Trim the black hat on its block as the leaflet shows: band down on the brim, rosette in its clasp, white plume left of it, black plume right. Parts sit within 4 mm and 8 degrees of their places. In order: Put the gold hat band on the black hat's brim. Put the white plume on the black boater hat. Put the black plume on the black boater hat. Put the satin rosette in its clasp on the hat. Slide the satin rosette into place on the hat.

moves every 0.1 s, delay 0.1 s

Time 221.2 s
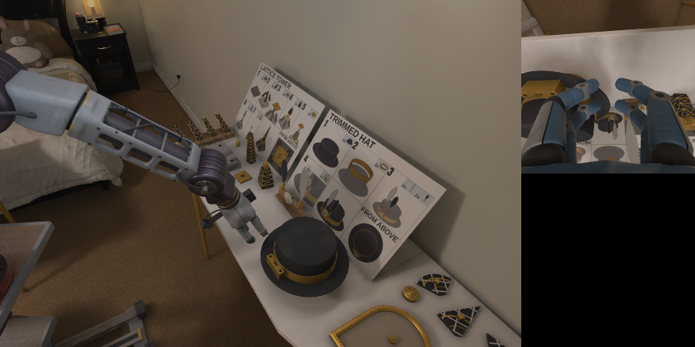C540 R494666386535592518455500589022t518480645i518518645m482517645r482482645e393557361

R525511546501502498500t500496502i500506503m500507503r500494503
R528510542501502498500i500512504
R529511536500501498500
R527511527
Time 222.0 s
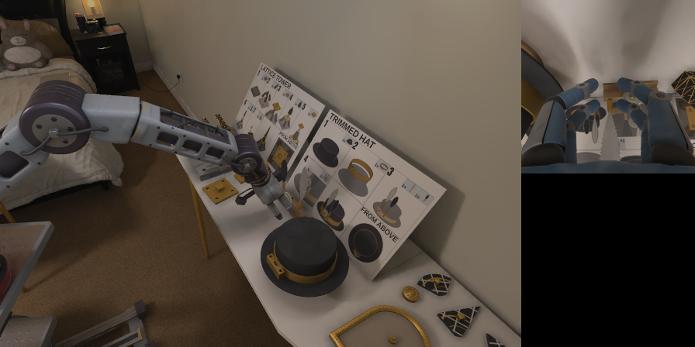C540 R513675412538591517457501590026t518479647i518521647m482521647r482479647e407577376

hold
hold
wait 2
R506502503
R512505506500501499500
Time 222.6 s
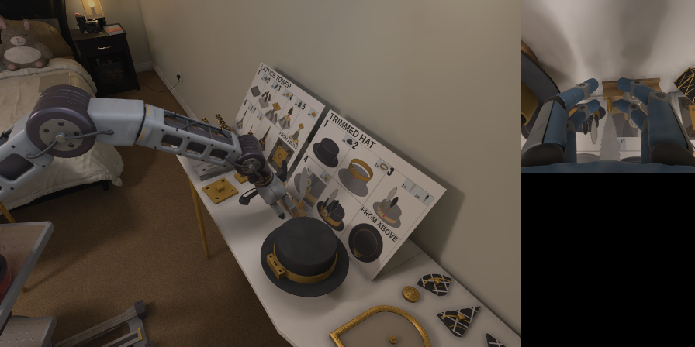C540 R515675413539590518457501590026t518479647i518521647m482521647r482479647e408580376

R516508509
R516507509
R514507507
R511505505
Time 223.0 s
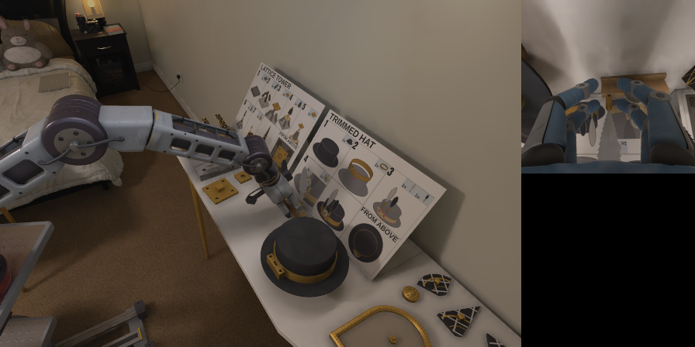C540 R520678416540590517458501591026t518479647i518521647m482521647r482479647e412587378

R506503504
R504502502
R502501501
hold
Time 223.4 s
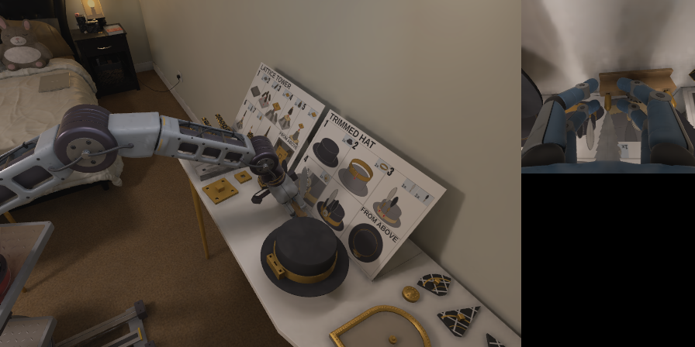C540 R524679417540590517458501591026t518479647i518521647m482521647r482479647e414592379

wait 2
Rt500502500i500498500m500498500r500502500
Rt500505500i500495500m500495500r500506500
Rt500505500m500495500
Rt500505500i500495500m500495500r500506500
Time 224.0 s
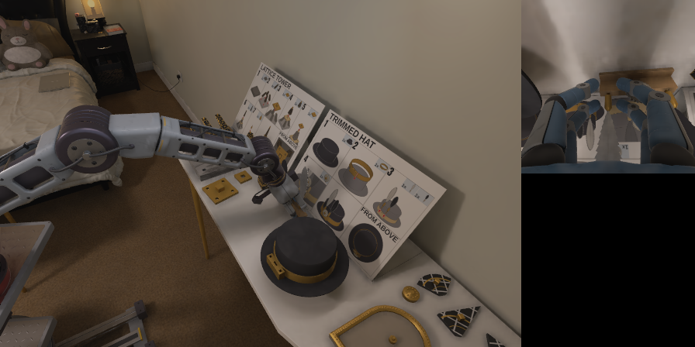C540 R524679417540590517458501591022t518481647i518519647m482519647r482481647e414592379

Rt500505500i500495500m500495500r500506500
Rt500505500i500495500m500495500r500506500
Rt500505500i500495500m500495500r500506500
Rt500505500i500495500m500499500r500501500
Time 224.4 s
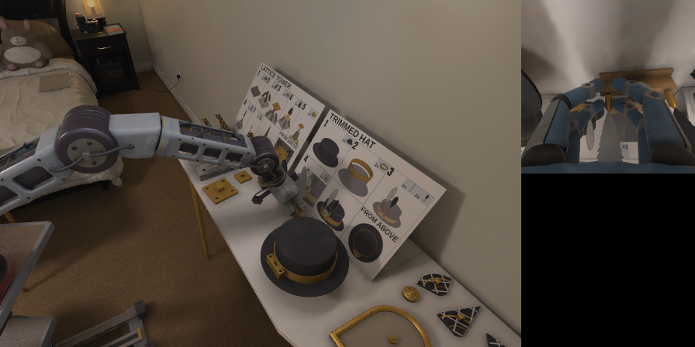C540 R524679417540590517458501591010t518488647i518513647m482513647r482488647e414592379

Rt500505500i500495500r500501499
Rt500505500i500495500
Rt500501499i500498499m500496498r500504498
Rt500503498i500494497m500491497r500509497
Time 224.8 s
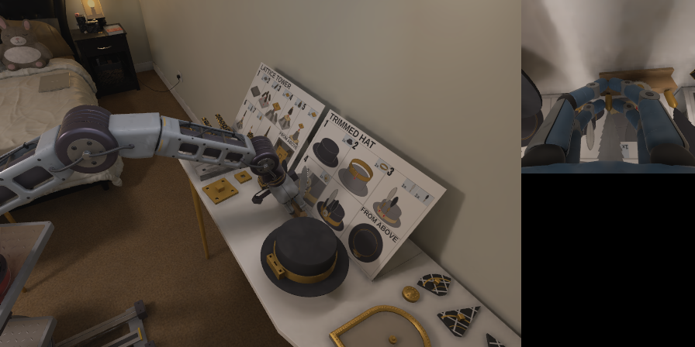C540 R524679417540590517458501591000t518494647i518508647m482514647r482488647e414592379

Rt500504497i500492496m500489496r500511496
hold
Rt500502500i500497499m500493498r500507498
Rt500502500
R500495500t500502499
R500488500
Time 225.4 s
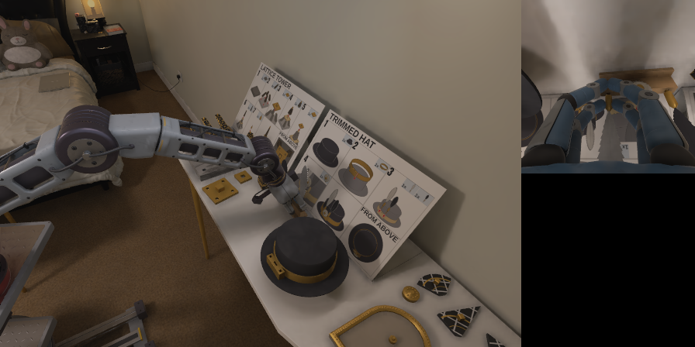C540 R524679417540590517458501591000t518494647i518507646m482513647r482489647e414592379

R498478499
R496470498
R489466491
R478467481
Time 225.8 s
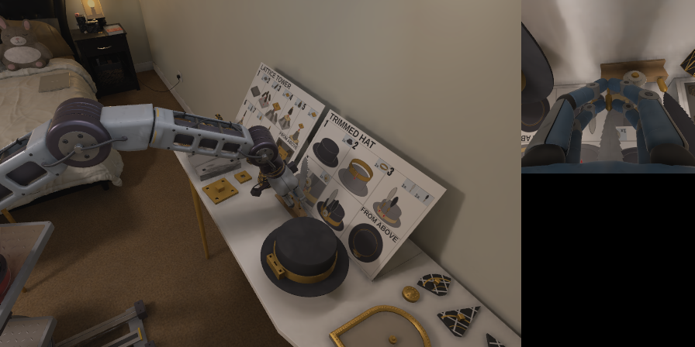C540 R523669417540590517458501591000t518494646i518507646m482513647r482489647e412588379

R470471470
R469478461
R471484455500500500500
R472487452
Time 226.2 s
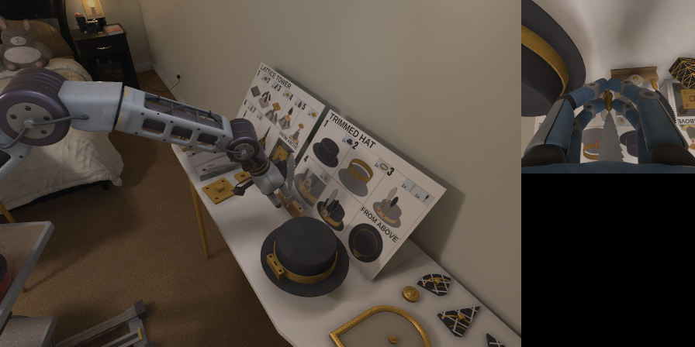C540 R511659404540590518458501591000t518494646i518507646m482513647r482489647e403570372

R473488451
R475490449500501500500
R477492449
R478494448
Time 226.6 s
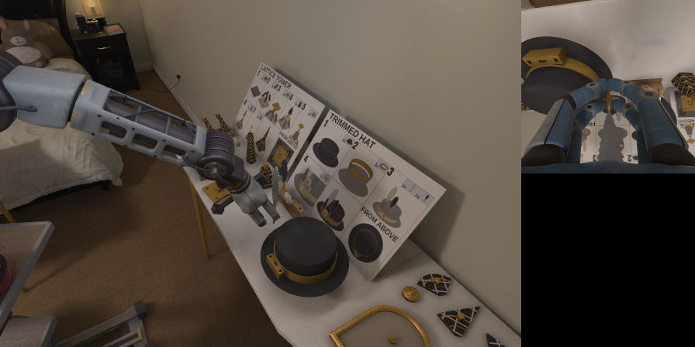C540 R501654383541589518459501591000t518494646i518507646m482513647r482489647e393557362

R481497449501500500500
R485498452
R493501464
R504504480
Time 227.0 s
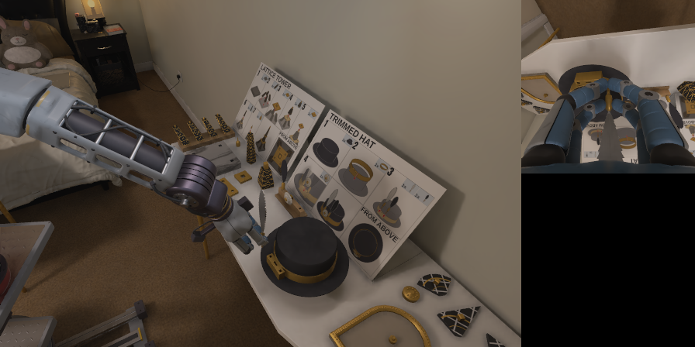C540 R494653363542589519459500591000t518494646i518507646m482513647r482489647e386551352

R512505494r500507497
R514505502
R511503506
R507502505
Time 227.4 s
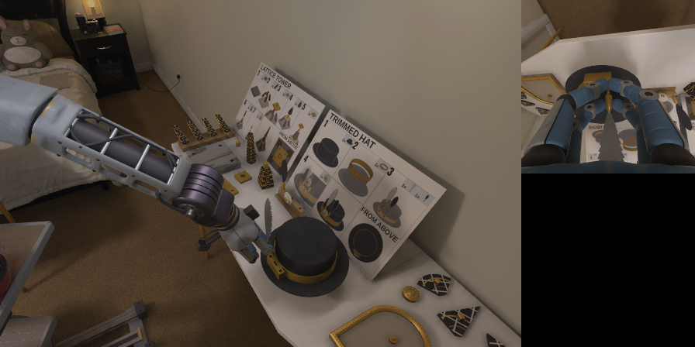C540 R498655361541589519459500591000t518494646i518507646m482513647r482489647e389553350

R504501502
hold
hold
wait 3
R501501499502496499500
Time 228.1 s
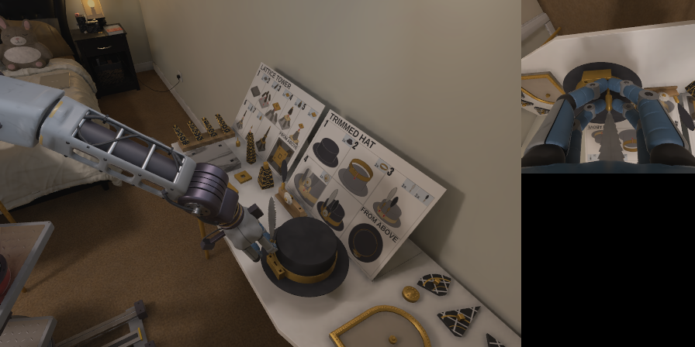C540 R500655362541589518459500591000t518494646i518507646m482513647r482489647e391554350

R501503497503493499500
R501504497503494499500
R500504500
R500504500
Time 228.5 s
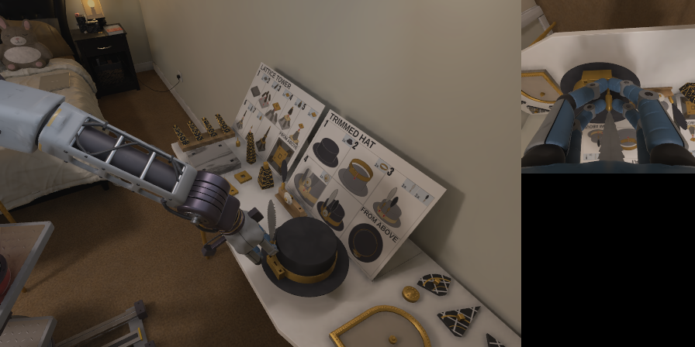C540 R500656361541588524453498588000t518494646i518507646m482513647r482489647e392555348

R500505500
R500506500
R500506500
R500504500
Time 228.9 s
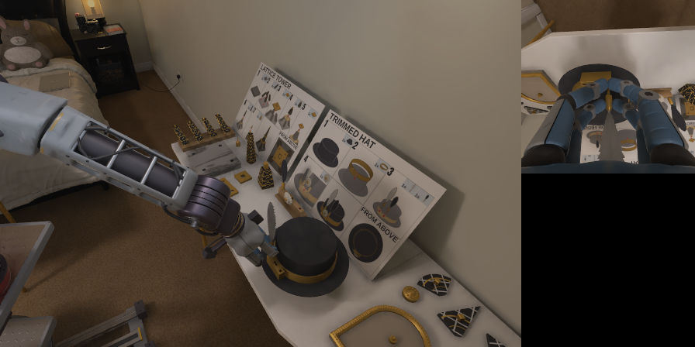C540 R500658362541588524452498588000t518494646i518507646m482513647r482489647e393556348

hold
hold
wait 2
R500504500
R500508500
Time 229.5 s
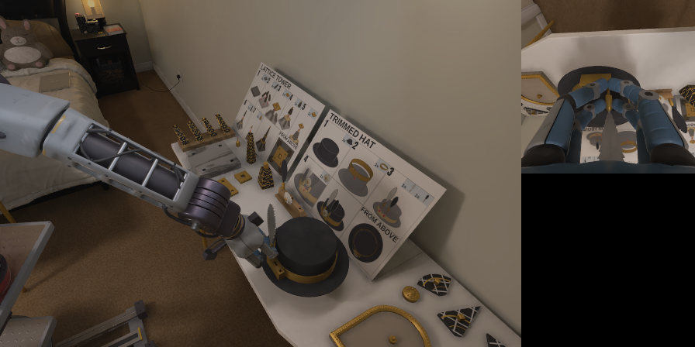C540 R500659362541588524452498588000t518494646i518507646m482513647r482489647e393556348

R500510500
R500508500
R500506500
R500505500
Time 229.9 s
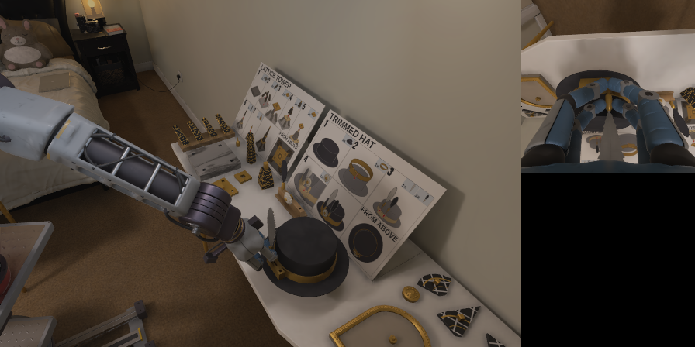C540 R500662362541588524452498588000t518494646i518507646m482513647r482489647e394557348

hold
hold
hold
Rt500501500i500498499m500494498r500505498
